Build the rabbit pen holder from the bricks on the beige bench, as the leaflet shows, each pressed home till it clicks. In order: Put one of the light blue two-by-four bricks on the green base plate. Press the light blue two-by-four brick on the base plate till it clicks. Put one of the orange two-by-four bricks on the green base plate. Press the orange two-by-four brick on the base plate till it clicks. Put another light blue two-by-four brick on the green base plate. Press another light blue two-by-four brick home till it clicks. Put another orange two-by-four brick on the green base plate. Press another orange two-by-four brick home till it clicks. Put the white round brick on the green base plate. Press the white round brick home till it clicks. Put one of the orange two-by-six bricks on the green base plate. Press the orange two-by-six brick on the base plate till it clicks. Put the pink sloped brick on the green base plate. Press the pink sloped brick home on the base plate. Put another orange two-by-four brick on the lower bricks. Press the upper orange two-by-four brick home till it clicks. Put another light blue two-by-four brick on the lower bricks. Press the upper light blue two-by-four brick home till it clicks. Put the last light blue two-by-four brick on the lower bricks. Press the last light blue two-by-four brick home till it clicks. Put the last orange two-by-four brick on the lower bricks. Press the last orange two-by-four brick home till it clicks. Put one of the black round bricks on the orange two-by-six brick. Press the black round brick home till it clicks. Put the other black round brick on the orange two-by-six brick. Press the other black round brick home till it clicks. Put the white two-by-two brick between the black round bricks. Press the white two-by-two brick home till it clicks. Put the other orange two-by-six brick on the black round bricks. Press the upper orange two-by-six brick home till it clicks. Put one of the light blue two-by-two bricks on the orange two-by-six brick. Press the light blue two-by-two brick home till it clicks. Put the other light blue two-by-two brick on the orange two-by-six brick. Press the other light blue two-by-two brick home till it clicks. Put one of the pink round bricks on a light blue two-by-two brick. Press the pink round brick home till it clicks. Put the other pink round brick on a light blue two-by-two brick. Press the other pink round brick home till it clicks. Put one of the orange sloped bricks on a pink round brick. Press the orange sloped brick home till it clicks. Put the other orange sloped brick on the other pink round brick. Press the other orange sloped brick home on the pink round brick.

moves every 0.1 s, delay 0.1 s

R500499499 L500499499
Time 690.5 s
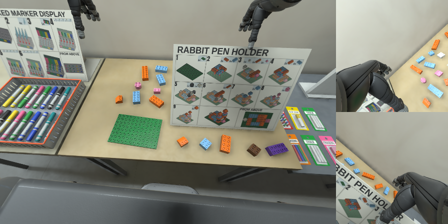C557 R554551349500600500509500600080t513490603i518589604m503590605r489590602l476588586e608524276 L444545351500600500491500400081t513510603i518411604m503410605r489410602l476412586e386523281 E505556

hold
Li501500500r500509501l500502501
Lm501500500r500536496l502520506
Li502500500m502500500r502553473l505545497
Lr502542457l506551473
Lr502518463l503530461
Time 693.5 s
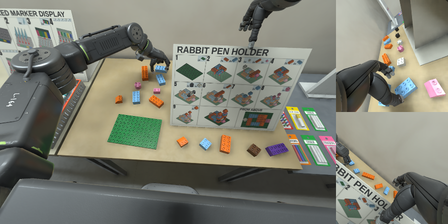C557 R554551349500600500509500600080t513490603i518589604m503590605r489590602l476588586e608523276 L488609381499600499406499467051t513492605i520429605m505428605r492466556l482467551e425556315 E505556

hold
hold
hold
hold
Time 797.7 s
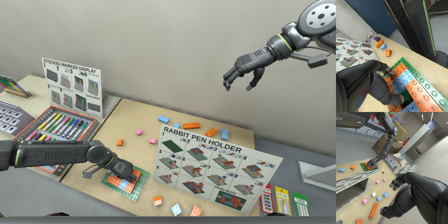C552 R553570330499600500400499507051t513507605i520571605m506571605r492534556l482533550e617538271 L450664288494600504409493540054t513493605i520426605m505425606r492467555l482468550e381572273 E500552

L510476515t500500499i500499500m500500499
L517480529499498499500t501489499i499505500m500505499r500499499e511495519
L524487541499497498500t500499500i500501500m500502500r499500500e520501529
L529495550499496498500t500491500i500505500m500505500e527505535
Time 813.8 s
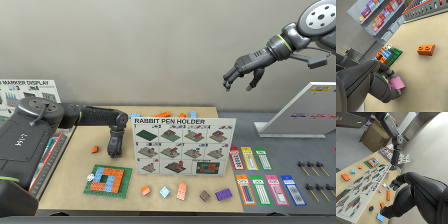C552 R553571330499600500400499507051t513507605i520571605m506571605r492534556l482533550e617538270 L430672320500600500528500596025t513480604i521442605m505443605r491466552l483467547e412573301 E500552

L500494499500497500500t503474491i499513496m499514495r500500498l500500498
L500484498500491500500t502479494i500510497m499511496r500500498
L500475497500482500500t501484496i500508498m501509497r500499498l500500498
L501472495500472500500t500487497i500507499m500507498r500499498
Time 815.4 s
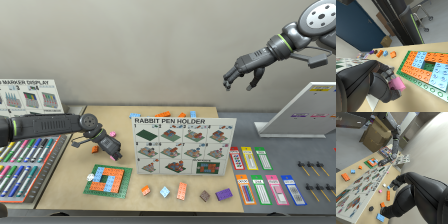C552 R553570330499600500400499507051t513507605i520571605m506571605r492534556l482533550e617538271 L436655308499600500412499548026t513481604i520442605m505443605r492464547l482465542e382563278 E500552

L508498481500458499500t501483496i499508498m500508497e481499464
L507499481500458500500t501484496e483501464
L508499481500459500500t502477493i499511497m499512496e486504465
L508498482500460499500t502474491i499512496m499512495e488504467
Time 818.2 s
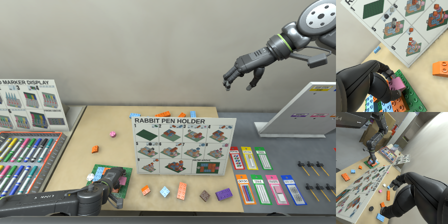C552 R553570331499600500400499507051t513507605i520571605m506571605r492534556l482533550e617538271 L446662284500600499488499401027t513482604i520442605m505443605r492464547l482465542e376585247 E500552

Lt503467487i498515495m499516493
Lt504466486i498517495m499517493
Lt503467487
Lt503469488i498515495m499516493
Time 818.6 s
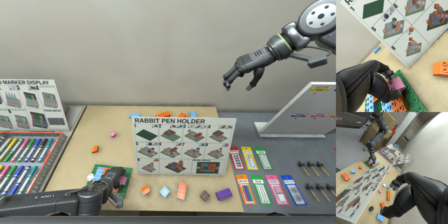C552 R553570331499600500400499507051t513507605i520571605m506571605r492534556l482533550e617538271 L447662284500600500488499401026t513481604i520442605m505443605r492464547l482465542e377585247 E500552

L502499499501500500500t503473491i498513496m500514494
L506499500501501501500t502478494i499510497m500511496
L507501500501502502500t501482495i499508498m500509497
L506506500t501485496i499507498m499508497
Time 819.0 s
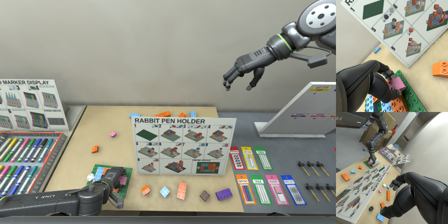C552 R553570331499600500400499507051t513507605i520571605m506571605r492534556l482533550e617538271 L447662284500600500488500401026t513481604i520442605m506443605r492464547l482465542e377585247 E500552

L503511500t501486497i499506499m500507498
L501514499t501483496i500507498m500508497
L499513499t502475492i499512497m500512495
L498510499t503471490i499514496m499514494
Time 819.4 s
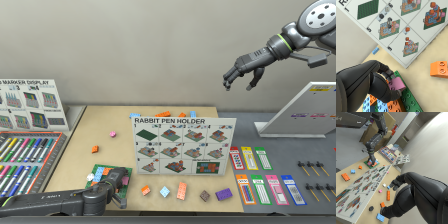C552 R553570331499600500400499507051t513507605i520571605m506571605r492534556l482533550e617538271 L448665284498600501487500401027t513482604i520442605m505443606r492464547l482465542e378588247 E500552

L497506500t503469489i498515496m499516494
L497504500
L498503500t503470489m499515494
L500504499t502474492i499512497m499513495
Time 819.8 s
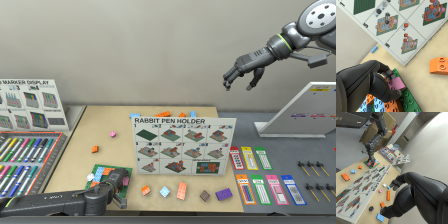C552 R553570331499600500400499507051t513507605i520571605m506571605r492534556l482533550e617538271 L448667284498600500487500401026t513481604i520443605m505443606r492464547l482465542e379589247 E500552

L500504499t501479494i499510497m500511496
L500503499t501483496i499508498m500509497
Lt501487497i499506499m500507498
Lt501488498i500505499m500506498
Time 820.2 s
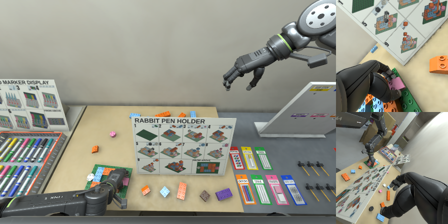C552 R553570331499600500400499507051t513507605i520571605m506571605r492534556l482533550e617538271 L448669284498600501487500401026t513482605i520443605m505443606r492464547l482465542e379590247 E500552

Lt501488498
Lt501483496i499507498m500508497
Lt502479494i499509497m500510496
Lt502478493i499510497m500511496
L500502499t502474491i499512497m499513495
L500503499t503472491i498513497m499514495
L500505499t503472490i498513496m499514494
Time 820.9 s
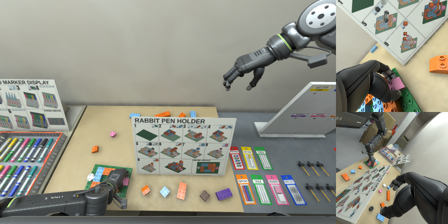C552 R553570331499600500400499507051t513507605i520571605m506571605r492534556l482533550e617538271 L448669284498600501487500401026t513481604i520443605m505443606r492464547l482465542e379590247 E500552

L500508499
L499509499t503475492i499511497m499513495
L499508499t502476493m500512496
Lt502480495i499508498m500509497
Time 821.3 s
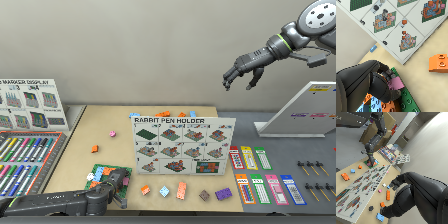C552 R553570331499600500400499507051t513507605i520571605m506571605r492534556l482533550e617538272 L448670285498600501487501401026t513482604i520443605m505444605r492464547l482465542e379590247 E500552

L500502499t501492498i500503499m500504499
L500498499t500501500i500499500m499500500e500498503
L500497499t500501500i500499500m500499500e499498503
L499497498t500501500i500498500m500498500e500498502
L500496498t500501500i500498500m500498500
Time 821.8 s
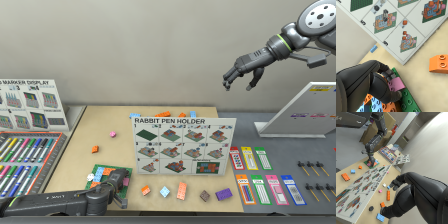C552 R553571331499600500400499507051t513507605i520571605m506571605r492534556l482533550e617538271 L448670284498600500487500401030t513484604i520441605m505442605r492464547l482465542e380590247 E500552

L500494498t500504500i500495500m500494500r500500501l500500501
L500487499t500503500r500501504l500501503
L500480498t500501500m500497500r500501503l501503503
L502479490497499500500t500504500i500494500m500494500r500502505l500501503
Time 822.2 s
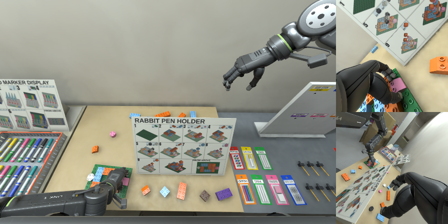C552 R553570331499600500400499507051t513507605i520571605m506571605r492534556l482533550e617538271 L448667284498600500487500401038t512487604i520437605m505436605r492464549l481466544e379589248 E500552

L504484480494498500500t500506500i500493500m500493500r500500503l500500502
L505492476493498499500t500505500i500494500r500500503l500500501
L504498478493498499500r500500502l500500501
L503503485l500500501
